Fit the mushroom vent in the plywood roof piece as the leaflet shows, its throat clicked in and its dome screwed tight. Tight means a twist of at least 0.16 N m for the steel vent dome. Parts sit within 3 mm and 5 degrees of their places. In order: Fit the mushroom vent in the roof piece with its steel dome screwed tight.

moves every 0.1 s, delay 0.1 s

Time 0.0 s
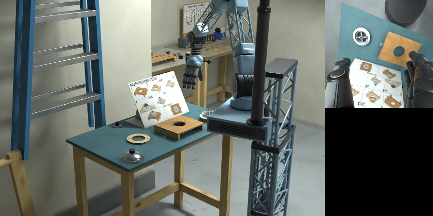C519 R548706953500600501453500412152t500408676i530590678m500590678r470590678e591562876

hold
R495501496
R488504491500501500500
R477509483499502500500
R467515476499503500500
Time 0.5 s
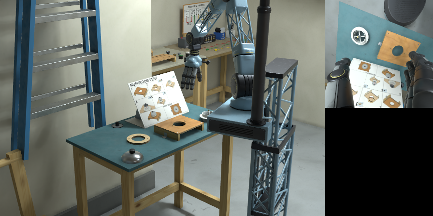C519 R545707951500600500452500412152t500408676i530590678m500590678r470590678e590562876

R461521472500503500500
R459523470500503500500
R459523471500503500500
R460524471500503500500
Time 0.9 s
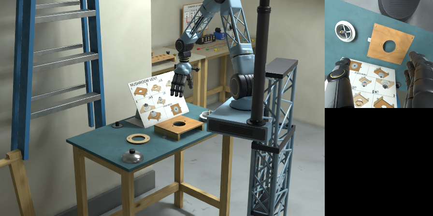C519 R528716939500600500448500414152t500408676i530590678m500590678r470590678e581564877

R461524471500503500500
R461524471500503501500
R461524471500503501500
R461525471500503500500
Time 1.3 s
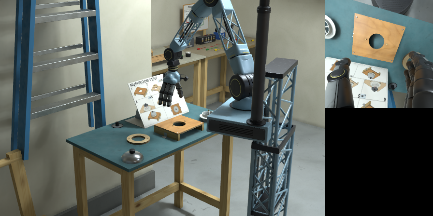C519 R511727926500600500444500417152t500408676i530590678m500590678r470590678e569569878

R460525472500503500500
R461526472500503500500
R462526472501503501500
R462526471501503501500
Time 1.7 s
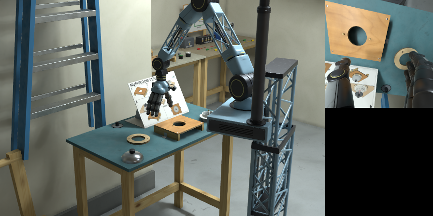C519 R494738914501600500440500420152t500408676i530590678m500590678r470590678e553575879

R461527471500502501500
R462528472500502500500
R463529473500503500500
R463529473500503501500
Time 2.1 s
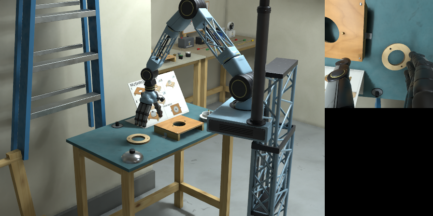C519 R477750902501600500437500422152t500408676i530590678m500590678r470590678e537584876

R466528476500503501500
R472526480500503501500
R480522485501503501500
R489517491
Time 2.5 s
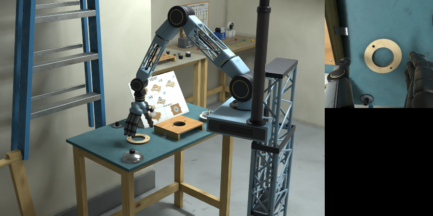C519 R464762893500600499433500426152t500408676i530590678m500590678r470590678e523594873

R495510495500501500500
hold
hold
hold
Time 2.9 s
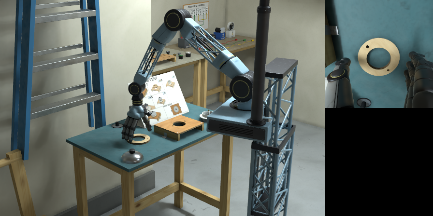C519 R462765891500600500432500427152t500408676i530590678m500590678r470590678e518598871

hold
R499506501
R498511501
R498514501
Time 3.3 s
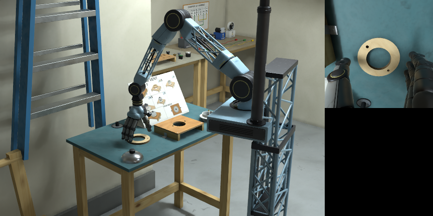C519 R461767891500600500432500427152t500408676i530590678m500590678r470590678e518598871

R499514500
R500511500
R501507500
R501503500
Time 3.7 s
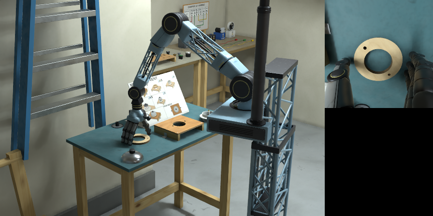C519 R461772891500600500432500427152t500408676i530590678m500590678r470590678e515603873

hold
R500500500
hold
Rt500501500i500499500m500498500r500498500
Rt500505500i500495500m500495500r500495500
Rt500508500i500492500m500492500r500492500
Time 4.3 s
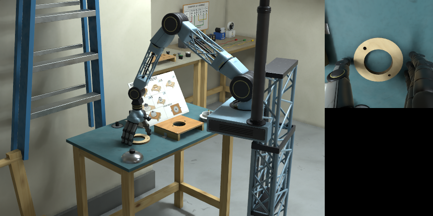C519 R461772891500600500432500427152t500408676i530589678m500589678r470589678e515603873

Rt500510500i500490500m500490500r500490500
Rt500511500i500490500m500490500r500489500
Rt500509500i500489500m500490500r500489500
Rt500508500i500490500m500489500r500489500
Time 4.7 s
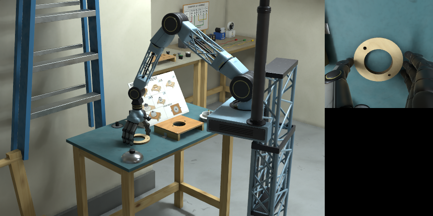C519 R461772891500600500432500427135t500419676i530577678m500577678r470577678e515603873

Rt500499501i500501500m500498500r500500501
Rt500508503i500501501m500494502r500500501
Rt500517505i500495502m500491503r500497502
Rt500519504i500492502m500489503r500494501
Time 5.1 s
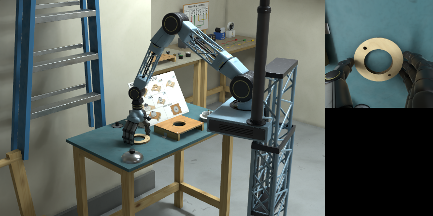C519 R461772891500600500432500427133t500420677i530574679m500577678r470574679e515603873

R500500499t500520502i500489501m500483502r500489501
R500497500500500500500m500482502
R500492500m500481502r500492501
R500488500t500520502m500483502
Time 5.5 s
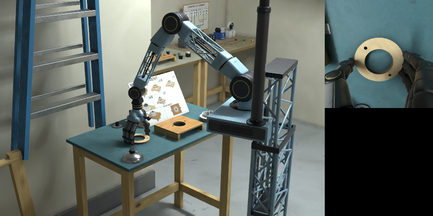C519 R461771891500600500432500427131t500422677i530571679m500576678r470570679e515603873

R500488500r500495500
R500489500
R500493500
hold
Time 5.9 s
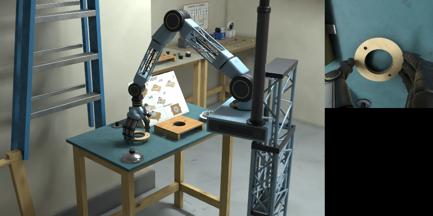C519 R461766891500600500432500427131t500422677i530571679m500576678r470570678e517599872

hold
hold
R503491502500497500500
R509481505500493500500
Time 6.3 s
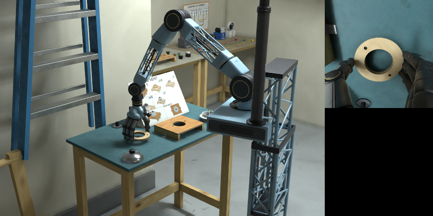C519 R461766891500600500432500426131t500422677i530571679m500577678r470570678e518599872

R522475513500489500500
R535476520500486500500
R543481525500484500500
R547486526499484500500e537483519
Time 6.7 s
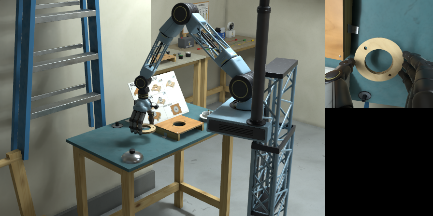C519 R472756897500600500447500415131t500422677i530571679m500577678r470570678e528591875

R548490526499485500500e536486520
R548493527500485500500e536489521
R549496528500484499500e536492521
R549498527500484499500
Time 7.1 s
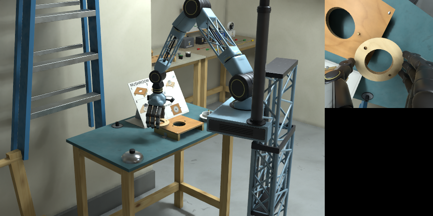C519 R493753909499600500468500405131t500422677i530571679m500577678r470570678e544584884

R548500527500485500500
R547501526500485500500
R543503524500485500500
R535504520500486500500
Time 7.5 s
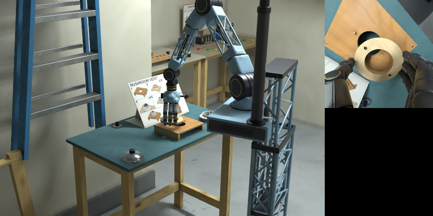C519 R513753920500600500492500400131t500422677i530571679m500577678r470570678e559582892

R525505514500489499500
R515505508500492499500
R506503503500495500500
R502501501
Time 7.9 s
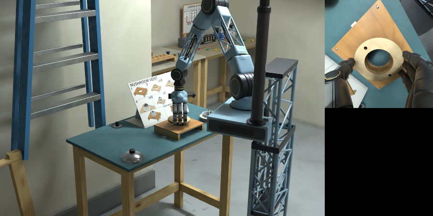C519 R523755926500600500507500400131t500422677i530571679m500577678r470570678e568584898

hold
hold
R499503499
R499505499
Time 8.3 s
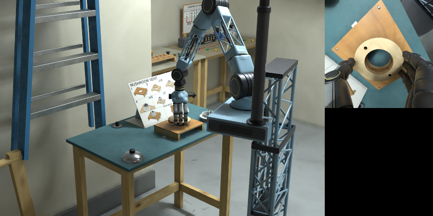C519 R523755926500600500508500400131t500422677i530571679m500577678r470570678e569584899

R499506499
R499505500
R499504500
R500504500
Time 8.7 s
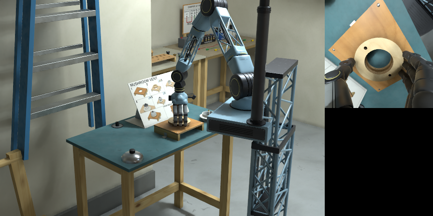C519 R522758926500600500508500400131t500422677i530571679m500577678r470570678e567585900

R500504500
R500504500
R500504500i500492501m500482503r500494501
R501504500
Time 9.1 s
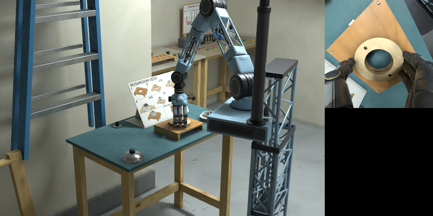C519 R522759926500600500508500400131t500422677i530571679m500577678r470570678e566587900

R501503500
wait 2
Rt500516503i500495501m500483503r500498501
Rt500509503i500511499m500491503r500513499
Rt500495502i500533492m500503503r500530494
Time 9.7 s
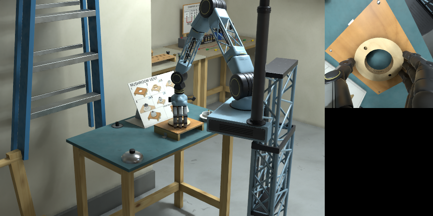C519 R522760926500600500508500400131t500422677i530571679m500577678r470571679e566587901

Rt500490500i500547481m500510501r500543485
R500501499t500486498i500536483m500507500r500537483
Ri500522485m500509498r500524485
Rt500493498i500509493m500506498r500512490
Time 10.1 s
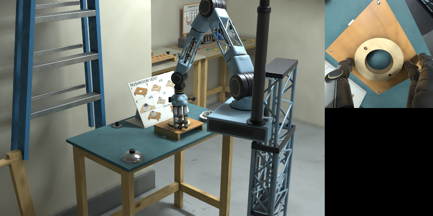C519 R522760926500600500508500400148t500414677i530615665m500585679r470613666e566587901

Ri500505496m500506498
Rm500502499r500502498
R500496500r500503497
R500489500r500503497
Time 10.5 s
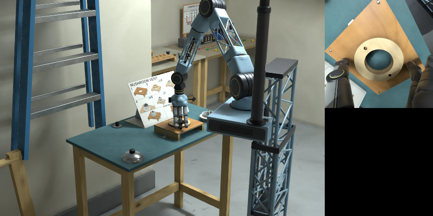C519 R522760926500600500508500400152t500407675i530625657m500591677r470620661e566587901

R500484500m500500501r500505496
R500483500r500503497
R500486500
R500493500t500501500m500499500r500505496
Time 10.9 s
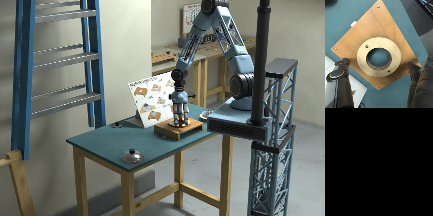C519 R522755926500600500508500400152t500406675i530625657m500592678r470621660e569584898

Rr500503497
hold
Rr500505496
R503499503t500504500m500497500r500505495
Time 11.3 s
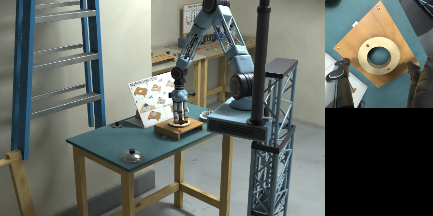C519 R522753926500600500508500400152t500408676i530625657m500590678r470620662e570583898

R509497509500501500500t500508500m500493500
R518495517500502500500t500510500m500490500
R528495526500503500500t500511500m500490500
R535496532500504500500t500510500m500490500
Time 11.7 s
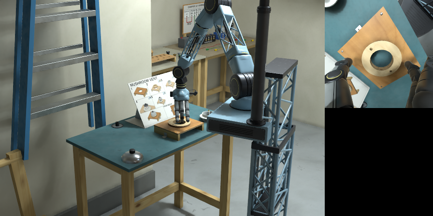C519 R526752930500600500506500400145t500415676i530625657m500583678r470620661e574582899

R537498535500504500500t500508500m500490500
R537499536500503500500t500506500m500490500
R538500536500503500500t500506500m500490500
R538501536500503500500t500506500m500496500
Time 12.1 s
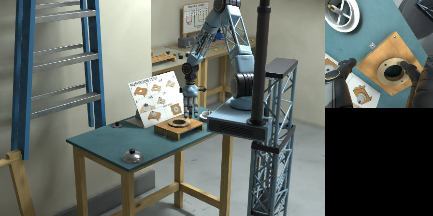C519 R541751944500600500501500400121t500425676i530625657m500570678r470619662e587584904

R538501536500503500500t500507500m500496500
R537502536500504500500t500500501i500499501m500493500r500505496
R537504535501504500500t500497500i500500499m500499500r500505495
R534505532501503500500t500500499m500501500
